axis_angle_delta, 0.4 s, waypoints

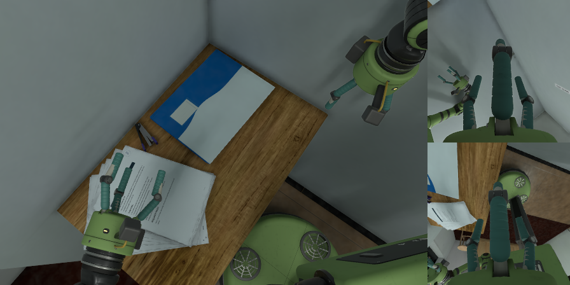R 406 -68 1065, 1 4 -100, -1 -100 -4, 81. L 354 381 1090, 90 -43 -7, 43 90 9, 81. Camera 190 265 1589, 34 -6 -94, -22 -98 -1

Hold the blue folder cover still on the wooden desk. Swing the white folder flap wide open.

right position: 0.2 3.2 -2.0; rotation: 0.94 -0.17 -0.30 7.9; gripper: 6.5
left position: 2.7 -1.2 -2.0; rotation: 0.69 -0.33 -0.64 20.7; gripper: 6.5
